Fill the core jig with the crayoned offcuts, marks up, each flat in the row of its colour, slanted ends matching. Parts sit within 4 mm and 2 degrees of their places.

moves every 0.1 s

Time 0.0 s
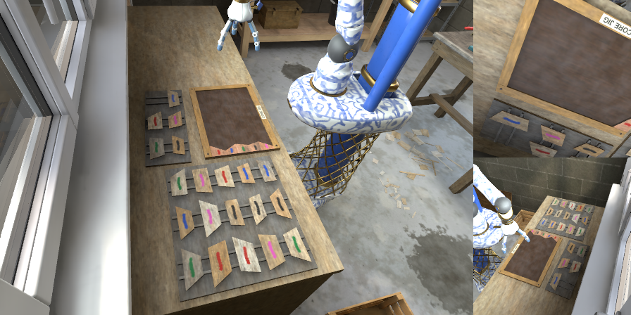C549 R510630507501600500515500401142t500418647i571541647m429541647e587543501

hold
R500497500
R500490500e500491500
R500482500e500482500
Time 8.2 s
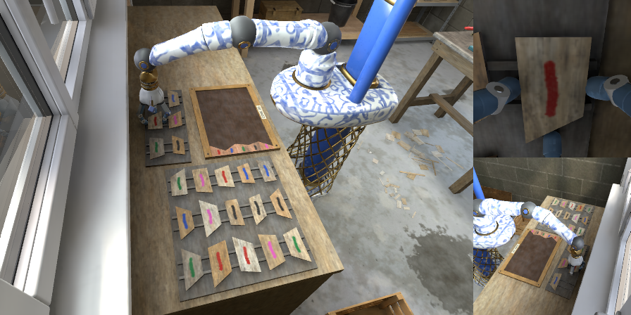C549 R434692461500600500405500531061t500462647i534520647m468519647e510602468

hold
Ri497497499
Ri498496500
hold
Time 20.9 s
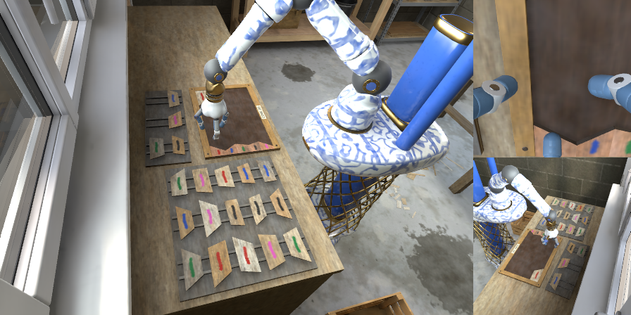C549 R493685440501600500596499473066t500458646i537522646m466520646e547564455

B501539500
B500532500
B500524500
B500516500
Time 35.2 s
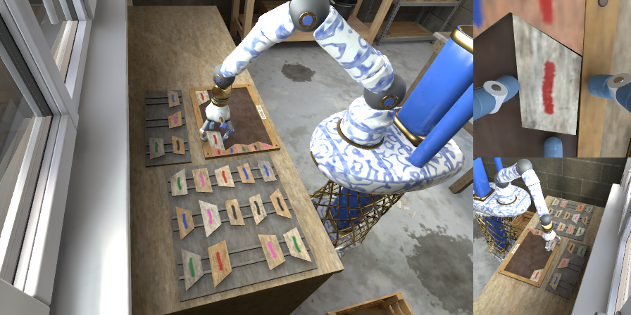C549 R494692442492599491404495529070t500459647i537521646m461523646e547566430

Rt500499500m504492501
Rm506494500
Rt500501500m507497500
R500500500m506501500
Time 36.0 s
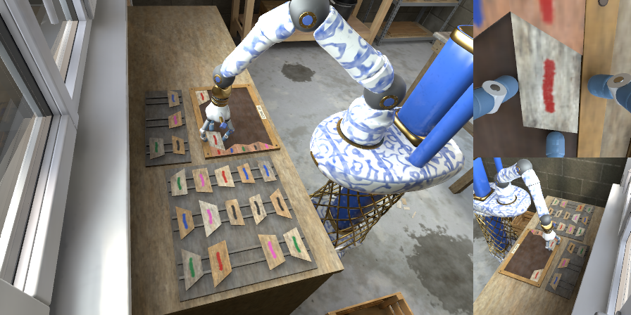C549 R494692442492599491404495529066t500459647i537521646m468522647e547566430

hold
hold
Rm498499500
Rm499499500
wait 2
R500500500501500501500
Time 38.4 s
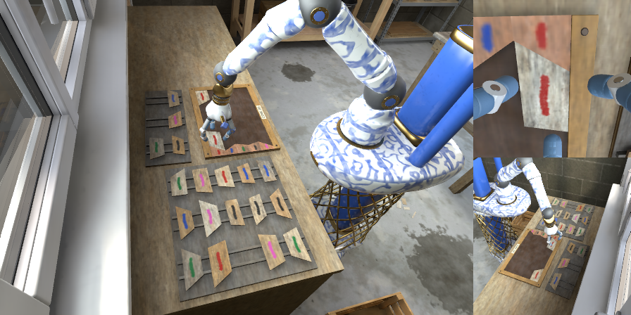C549 R494684434492599494404494529068t500459647i537521646m464521647e551561424

R506493448
R507497441501500498500
R507499438
R507500438501501498500
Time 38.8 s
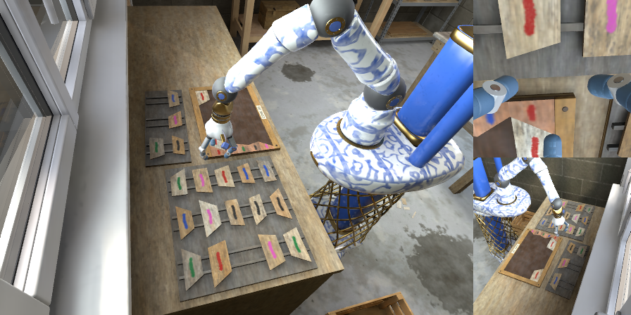C549 R496683410494600495404495529068t500459647i537521646m464521647e553559409

R507500438
R507500438501500499500
R508500438500500499500
R508500438500500499500
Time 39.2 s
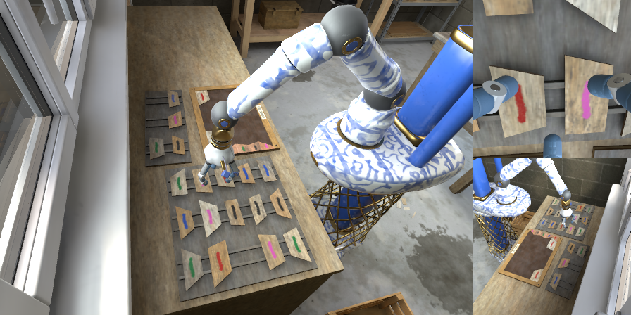C549 R498683384496600497405497530068t500459647i537521646m464521647e557561393

R507500438500500499500
R507500438501500498500
R508500438e512517466
R507500438500500499500
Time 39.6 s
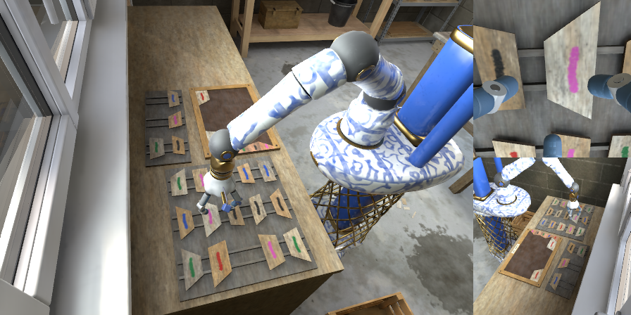C549 R500683358498600498405499530068t500459647i537521646m464521647e561567379

R507502438500500499500
R507504440500500499500
R507507445500500499500
R506508453500500499500
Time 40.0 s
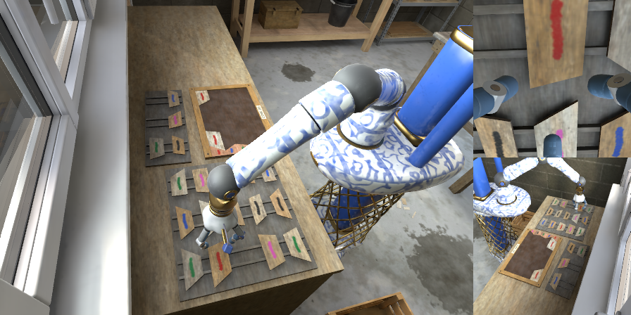C549 R502685334500600500405500530068t500459647i537521646m464521647e563578367

R504508467
R502506479
R501503490
R500500496
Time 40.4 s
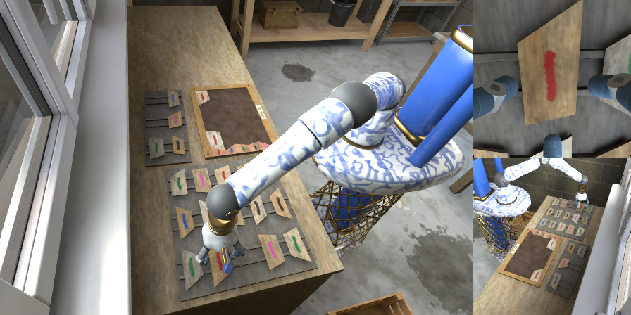C549 R502687326500600499405501530068t500459647i537521646m464521647e563585363

R500499499500500500500
hold
hold
R500500501
hold
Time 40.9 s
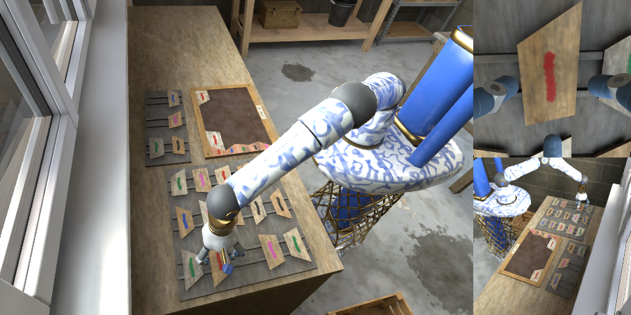C549 R502687326500600500405501530068t500459647i537521646m464521647e563585363

hold
R501502501
R502505501500501500500
R502507501
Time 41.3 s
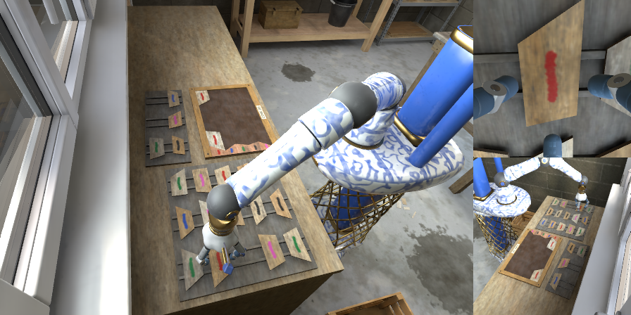C549 R503688326501600500405501530068t500459647i537521646m464521647e563585363

R502507501
R501507501
R501507500
R500506500
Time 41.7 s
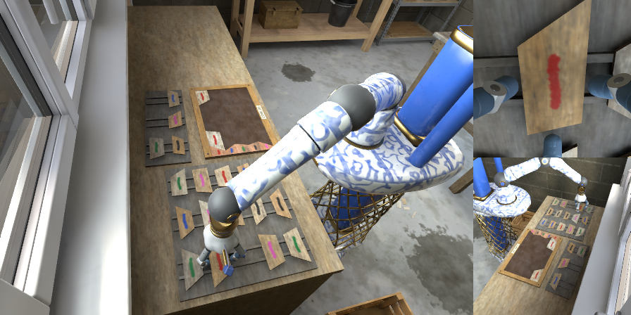C549 R503691327500600500405501531068t500459647i537521646m464521647e563586363

R500505500
hold
hold
Rm500499500
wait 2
Rt500503500i497498500
hold
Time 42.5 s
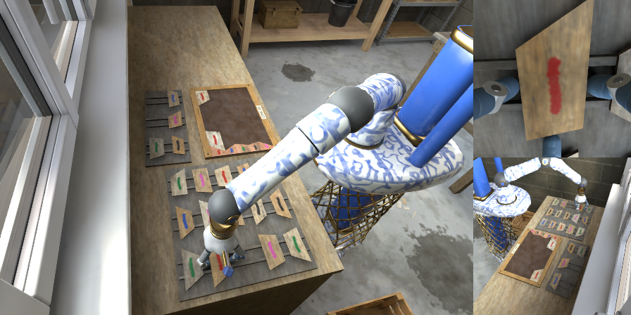C549 R503692326500600500405501531066t500460647i536521646m464520647e563587363

Rt500503500
hold
Rt500502500i498499500
Rt500503500i497499501
hold
Rt500503500i497498501
Ri497496500
Ri497495498
hold
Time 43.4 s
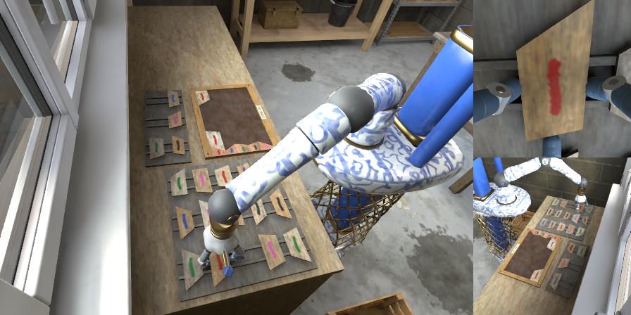C549 R503692326500600500405500531062t500463647i534520647m464520647e563587363

hold
R500497500
R500493500
R500488500
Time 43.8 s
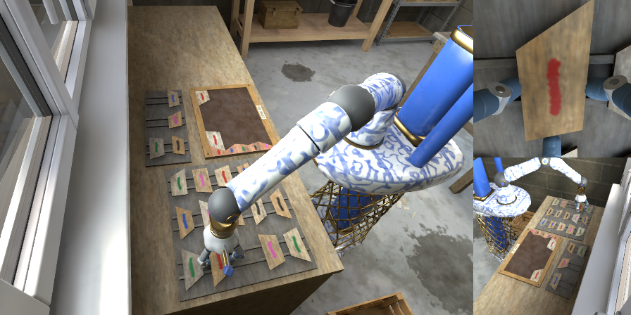C549 R503691326500600500405501531063t500463647i534520646m464520647e563587363

R500485500
R501489500
R501496500500500499500
hold
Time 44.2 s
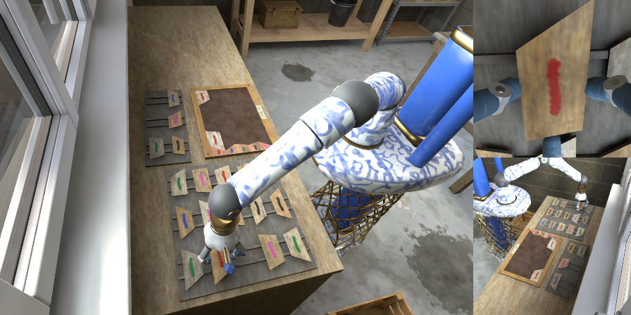C549 R503687326501600500405501531063t500463647i534520646m464520647e564584363

hold
hold
B500495500
B500485500
B500473500
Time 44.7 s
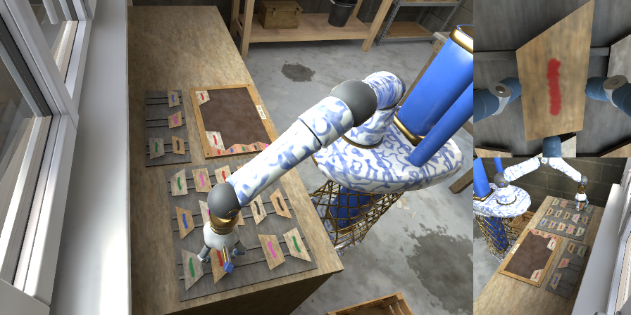C549 R503688328501600500405501531063t500463647i534520646m464520647e563584366

B500463501
B500455501
R500499501 B500447501
B499441500
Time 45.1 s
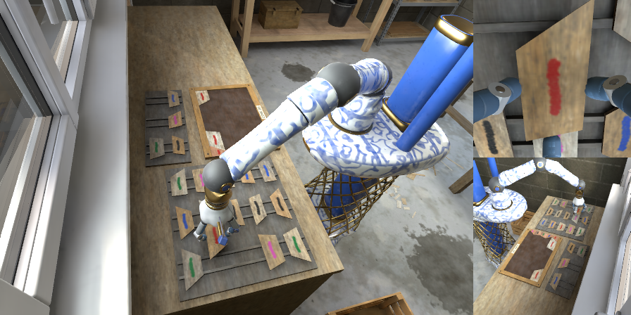C549 R499687346501600500405501531063t500463647i534520646m464520647e559584383

B499438501
B500436501
B500437501
B500439500
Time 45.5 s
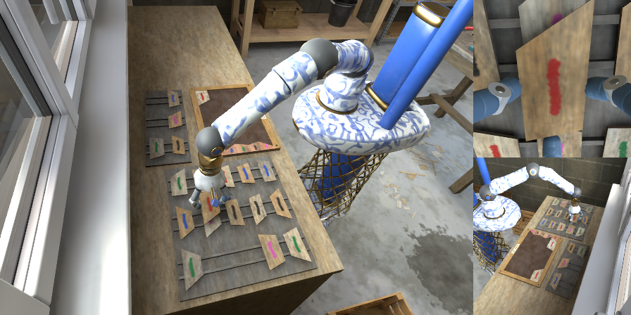C549 R492687371501600500405501530063t500463647i534520646m464520647e552584408

B499444500
B500450501
B500458501
B500467501
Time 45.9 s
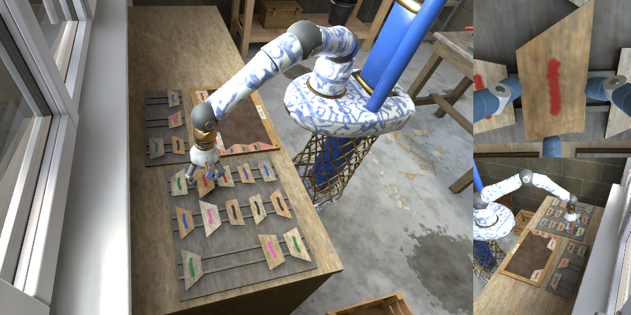C549 R488687392501600499405501530063t500463647i534520646m464520647e547584428

B500477500
B500489500
hold
hold
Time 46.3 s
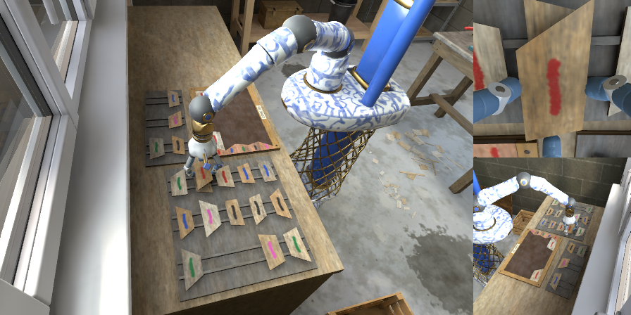C549 R486687397501600499405501530063t500463647i534520646m464520647e546584434

hold
hold
hold
hold
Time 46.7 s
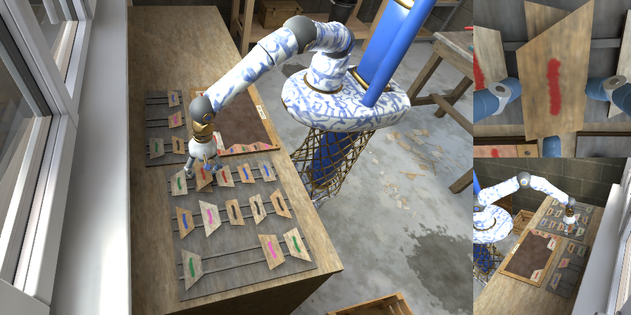C549 R486687397501600499405501530063t500463647i534520646m464520647e546584434

R500496504500496500500
R500492509499491500500
R499489515499483500500
R499490522499477500500
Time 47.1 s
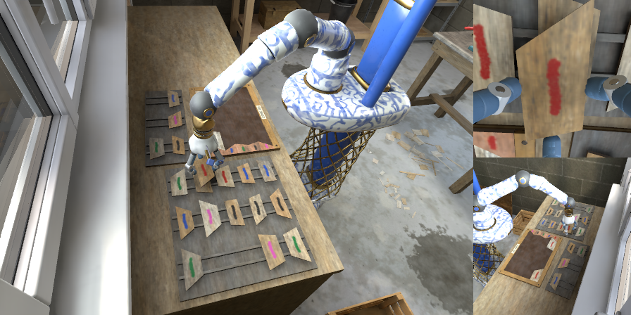C549 R486685400501600499402501518063t500463647i534520646m464520647e546580437

R498493528498470500500
R498497532498466501500
R498499533498464501500
R499500533498463501500
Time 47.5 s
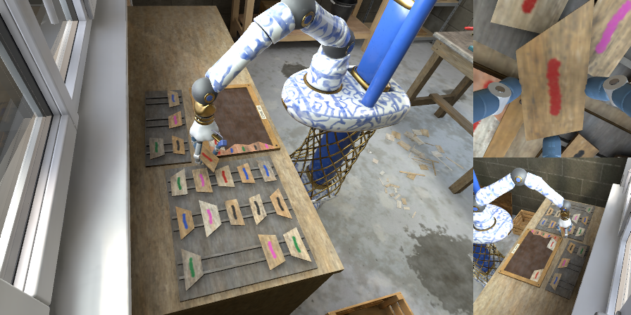C549 R486683412501600496404500472063t500463647i534520646m464520647e543571446

R499500534498463501500
R499500533498463502500
R499499533498463502500
R498499533498464502500
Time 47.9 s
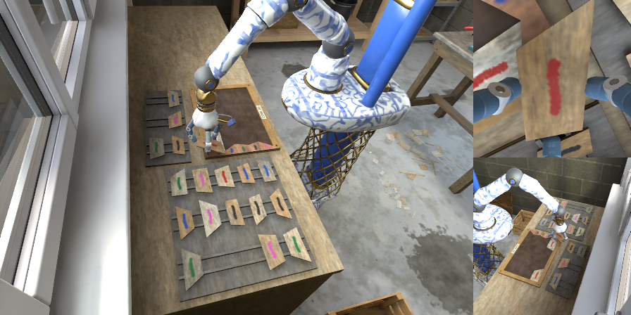C549 R486683426501600493432495427063t500463647i534520646m464520647e539565459

R498500533498464503500
R498500533498464503500
R499500533498464503500
R499499534498464503500
